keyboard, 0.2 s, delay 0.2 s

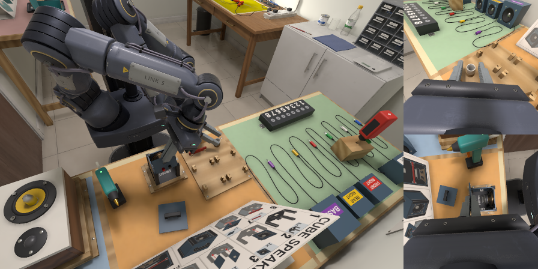R -63 471 313, -44 87 -23, -46 0 89, 2. L 104 580 478, 87 44 -21, -24 0 -97, 36. Base. Camera 627, 6 76 65, 100 -8 0

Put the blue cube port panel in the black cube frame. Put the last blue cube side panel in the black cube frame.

R> d2 f19 w1 j1 x2
